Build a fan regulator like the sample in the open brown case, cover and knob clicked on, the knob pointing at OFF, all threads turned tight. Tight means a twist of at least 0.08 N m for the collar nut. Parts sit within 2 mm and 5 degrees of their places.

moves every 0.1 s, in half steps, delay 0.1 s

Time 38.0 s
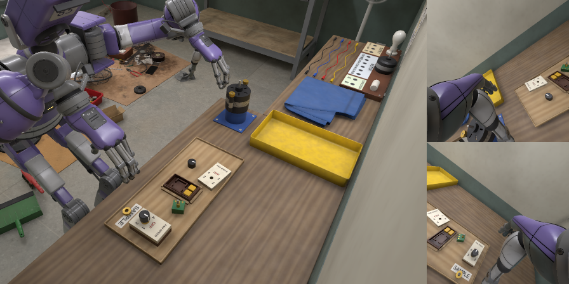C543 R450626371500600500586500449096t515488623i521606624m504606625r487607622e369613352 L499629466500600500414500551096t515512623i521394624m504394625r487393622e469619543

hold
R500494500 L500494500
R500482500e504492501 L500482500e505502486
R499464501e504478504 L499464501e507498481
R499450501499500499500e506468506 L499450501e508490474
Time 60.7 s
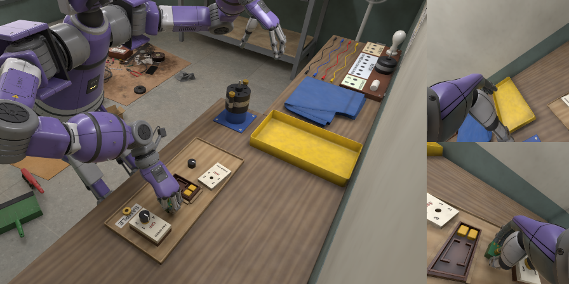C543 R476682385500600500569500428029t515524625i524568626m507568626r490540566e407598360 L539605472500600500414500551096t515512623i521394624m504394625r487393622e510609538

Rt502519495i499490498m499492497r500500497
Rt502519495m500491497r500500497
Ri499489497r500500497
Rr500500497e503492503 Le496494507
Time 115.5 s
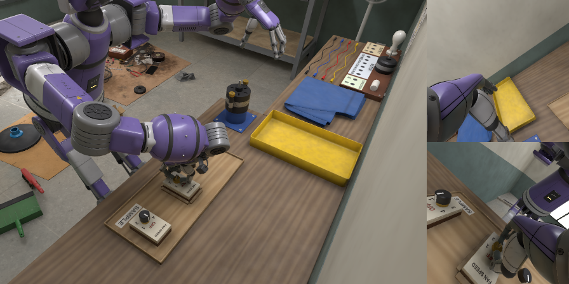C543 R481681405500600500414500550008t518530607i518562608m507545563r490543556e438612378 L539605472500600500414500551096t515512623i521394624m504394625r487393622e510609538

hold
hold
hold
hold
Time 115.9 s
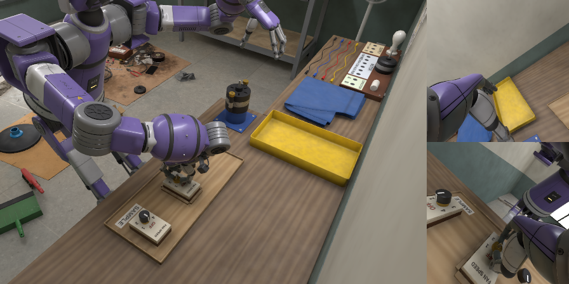C543 R480681405500600500406500533008t519530607i518562608m507545563r490543556e440612380 L539605472500600500414500551096t515512623i521394624m504394625r487393622e510609538

hold
hold
R500500500500508500500
R500500500501518499500
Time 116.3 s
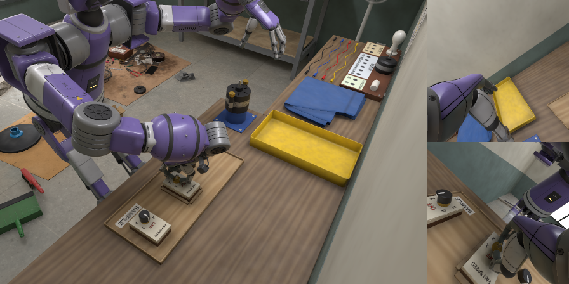C543 R480681405500600500406500533008t519530607i518562608m507545563r490543556e440612380 L539605472500600500414500551096t515512623i521394624m504394625r487393622e510609538

R501500499501530499500
R501500499500536500500
R501500499500540500500
R500500500500540500500
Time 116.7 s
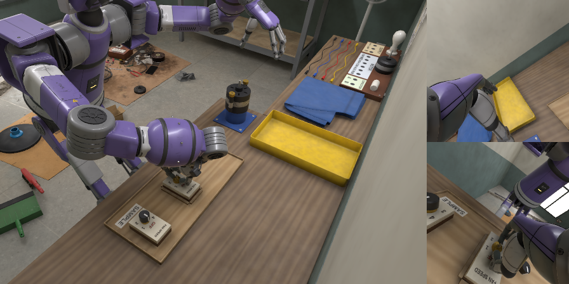C543 R481681405500600500417500556008t519530607i518562608m507545563r490543556e437613377 L539605472500600500414500551096t515512623i521394624m504394625r487393622e510609538

R501500499500542500500
R501500499500542500500
R501500499501540499500
R501500499501540499500e473494479
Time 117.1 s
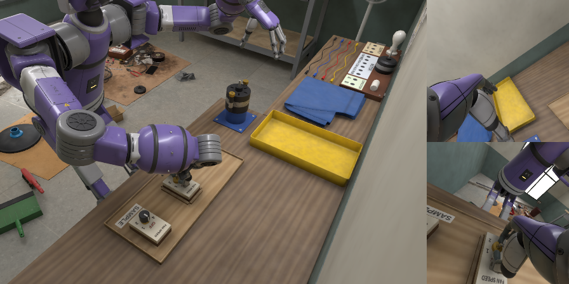C543 R481681404500600500436500577008t519530607i518562608m507545563r490543556e432613373 L539605472500600500414500551096t515512623i521394624m504394625r487393622e510609538

R501500499500538500500
R501500499500538500500
R500500500500536500500
R500500497501538499500
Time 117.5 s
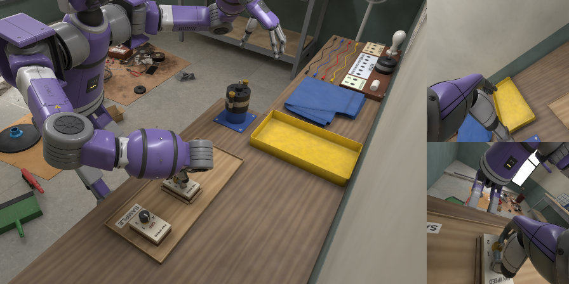C543 R481681404500600500457500590008t518530607i518562608m507545563r490543556e429612370 L539605472500600500414500551096t515512623i521394624m504394625r487393622e510609538

R500500497501536499500
R501500499500534500500
R501500499500528500500
R499500499500518500500
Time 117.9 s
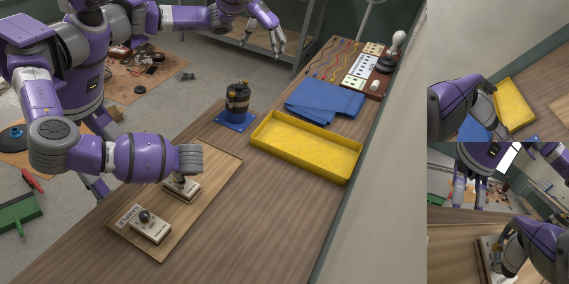C543 R481681404500600500482500598008t517530607i518563608m507545563r490543556e422612366 L539605472500600500414500551096t515512623i521394624m504394625r487393622e510609538

R499500499500514500500
R499500499500512500500
R500500497500512500500
R501500499500512500500
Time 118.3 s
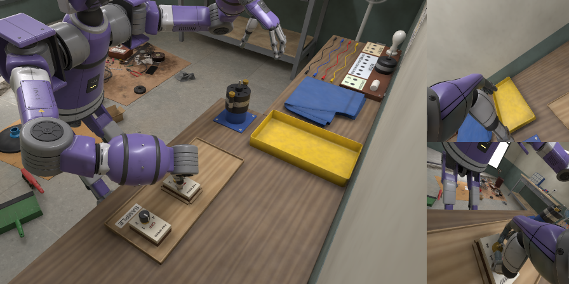C543 R481681404500600500490500600008t516531607i518563608m507545563r490543556e419612365 L539605472500600500414500551096t515512623i521394624m504394625r487393622e510609538

R500500500500496500500
hold
hold
hold
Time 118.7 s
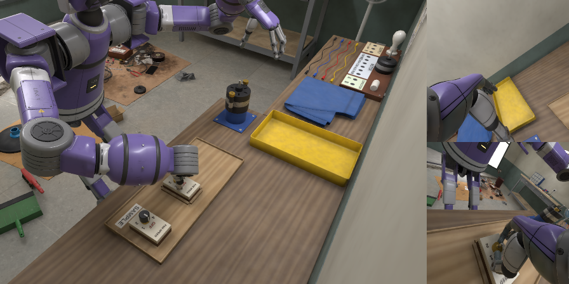C543 R481681404500600500489500599008t516530607i518562608m507545563r490543556e420612365 L539605472500600500414500551096t515512623i521394624m504394625r487393622e510609538

hold
R500500500500508500500
R500500500500516500500
R499500499500522500500
R499500499500526500500
R499500499500528500500
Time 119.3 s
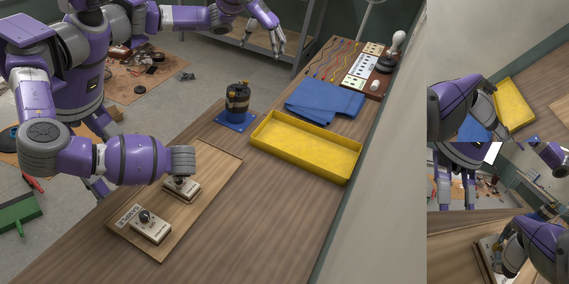C543 R481681404500600500500500600008t515531607i518562608m507545563r490543556e417612364 L539605472500600500414500551096t515512623i521394624m504394625r487393622e510609538

R499500499500528500500
R499500499500522500500
R499500499500516500500
R500500500500510500500
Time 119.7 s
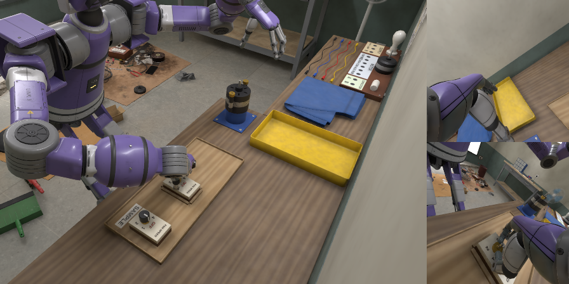C543 R481681404500600500516500599008t514531607i518563608m507545563r490543556e413612362 L539605472500600500414500551096t515512623i521394624m504394625r487393622e510609538

R501500499500510500500
R500500500500498500500
Rt508521488
hold
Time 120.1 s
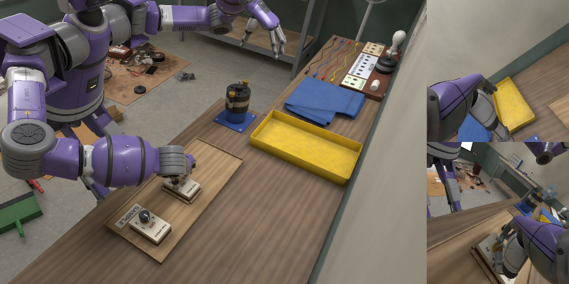C543 R481681404500600500519500598008t514531607i518562608m507545563r490543556e413612362 L539605472500600500414500551096t515512623i521394624m504394625r487393622e510609538

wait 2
R499500499500502500500t505514493i502486492
Rt501504499i500496499
Rt500499500i501500500
Rt500498500i500502500
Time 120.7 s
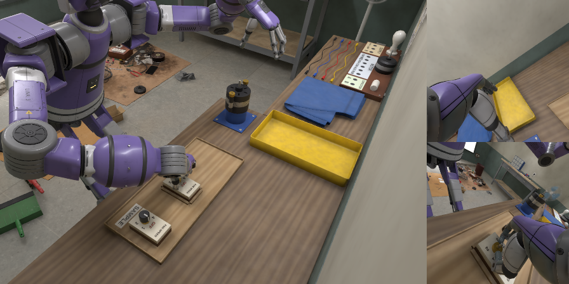C543 R481681404500600500518500598008t515530607i518563609m507545563r490543556e413612362 L539605472500600500414500551096t515512623i521394624m504394625r487393622e510609538

R500500500t500497500
Rt500497500i500502500
R500492500t500493501i499507499m500499503r500499502
R501482504t501490500i499512499m500500506r500499505
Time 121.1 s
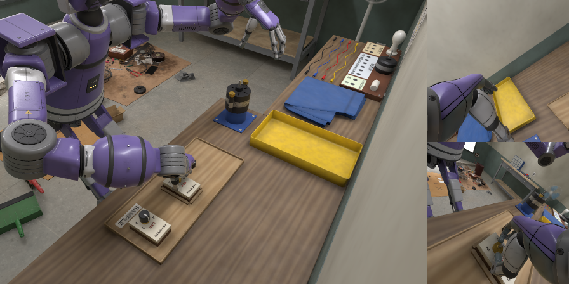C543 R481681404500600500518500598013t514527607i518565609m507545563r490543556e413612362 L539605472500600500414500551096t515512623i521394624m504394625r487393622e510609538

R507466518t500491500i498511499m500499507r500499506
R516458538500498500500m500500506r500499506
R528470569500494500500t501498500m500500505r500499505
R539494595500492500500r500499504
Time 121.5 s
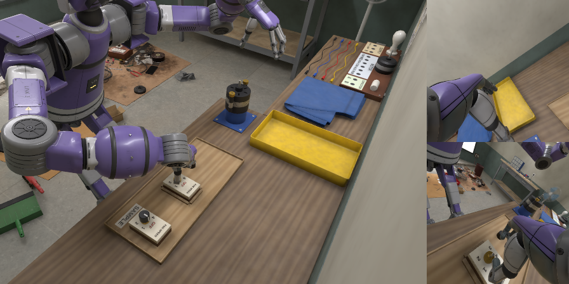C543 R484674411500600500516500599029t515517607i516578607m507544572r490541564e417608364 L539605472500600500414500551096t515512623i521394624m504394625r487393622e510609538

R539524595
R530542573500496500500
R516540541
R507526515501498499500
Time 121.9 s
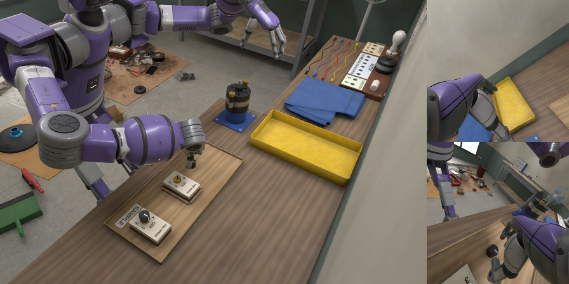C543 R490679426499600499513501599029t516517607i516578607m507544574r490540566e427611369 L539605472500600500414500551096t515512623i521394624m504394625r487393622e510609538

R500512503
hold
hold
hold
R500512497t501506499i501495500m500500501
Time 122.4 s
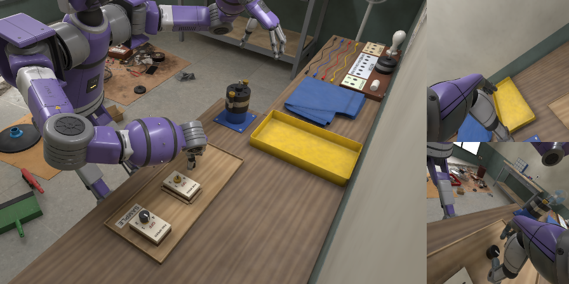C543 R491682427500600500512500599029t516517607i516578607m507544574r490540566e429613371 L539605472500600500414500551096t515512623i521394624m504394625r487393622e510609538

R500524497
R500530500i501495500
R500524500i500495500
R500514500t500501500i500495500
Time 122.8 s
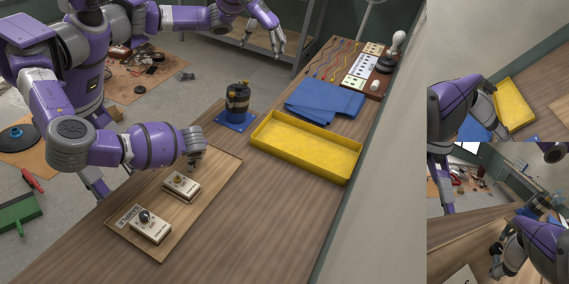C543 R491687427500600500512500599020t517522606i517571608m507544574r490540566e429616371 L539605472500600500414500551096t515512623i521394624m504394625r487393622e510609538

Ri500495500
Rt500503500i500495500
Rt500503500i500495500
Rt501504500i501495500
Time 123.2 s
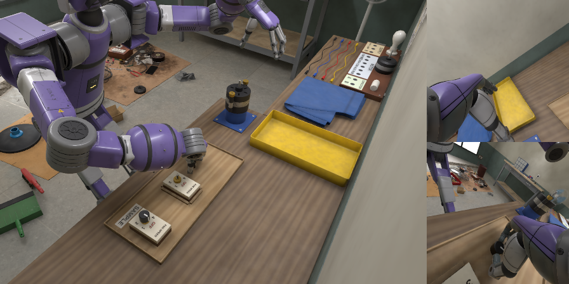C543 R491687427500600500512500599015t517525606i517565608m507544574r490540566e429616371 L539605472500600500414500551096t515512623i521394624m504394625r487393622e510609538

Rt500499500i500499500
Rt500504498i501495497m500500498r500500499
Rt501510496i502490495m500500497r500500497
Rt501515494i502487493m500500497
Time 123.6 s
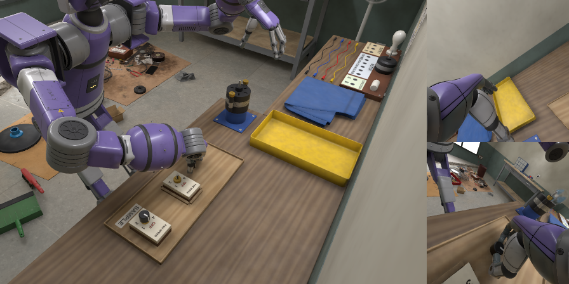C543 R491687427500600500512500599013t517526606i518564607m507544573r490540565e429616371 L539605472500600500414500551096t515512623i521394624m504394625r487393622e510609538

R500494500t501513495m500500497r500500497
R499484499t501515495i503485493m500500497r500500497
R497464494500504500500m500500497
R494444486500510500500t501514494i503484492m500500497r500500497
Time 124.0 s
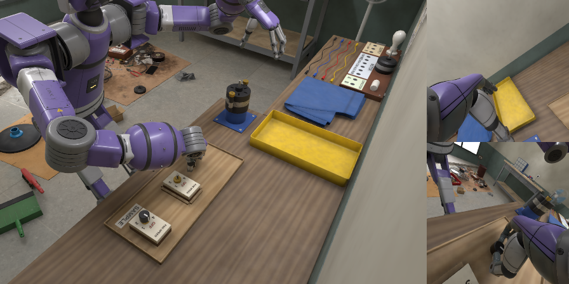C543 R490685426500600500513500599012t517527607i518565608m507544569r490540561e429616371 L539605472500600500414500551096t515512623i521394624m504394625r487393622e510609538

R490430471501516499500
R482428455500522500500m500500497r500501497e447452466
R473448435501524501500e437460464
R467474424501524501500m500500497r500501498
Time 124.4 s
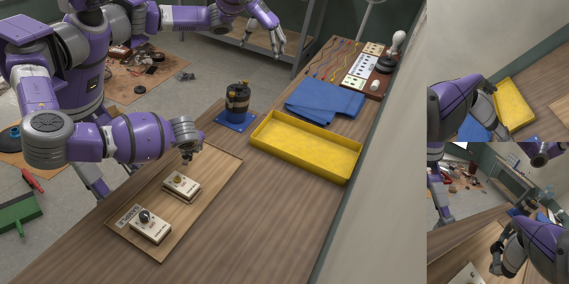C543 R488672420501600500525500597012t517527607i517565608m507544566r490541558e422608366 L539605472500600500414500552096t515512623i521394624m504394625r487393622e510609538

R467496421501522501500
R473506435500516500500
R482512458499510501500m500501499r500501499
R493510482
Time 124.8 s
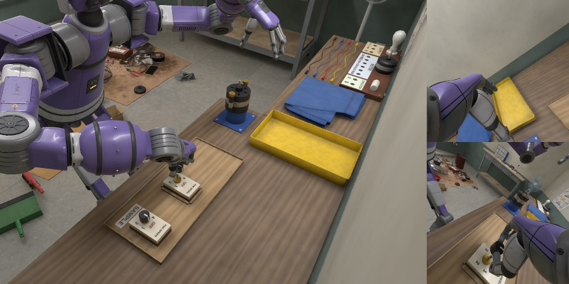C543 R482671405501600501538499592012t517527607i517565608m507544564r490542557e408605360 L539605472500600500414500551096t515512623i521394624m504394625r487393622e510609538

R500506494
hold
hold
hold
R500502500
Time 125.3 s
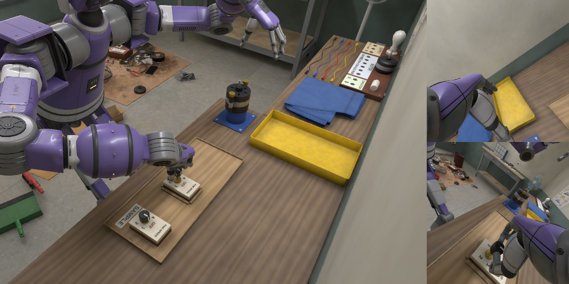C543 R481672404500600500539500592013t517527607i517565608m507545563r490543556e407606360 L539605472500600500414500551096t515512623i521394624m504394625r487393622e510609538

R499504499
R499508499
R500510500
R500510500
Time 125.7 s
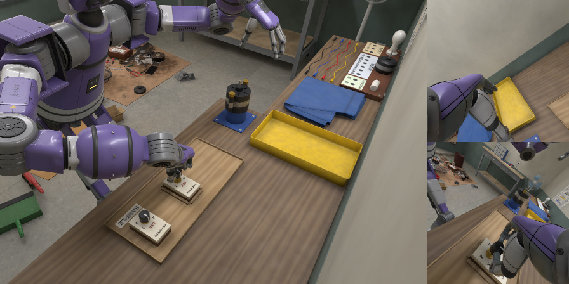C543 R481673404500600500539500592013t517527607i517565608m507545563r490543556e407606360 L539605472500600500414500551096t515512623i521394624m504394625r487393622e510609538

R500510500
R500510500
R500512500
R500512500
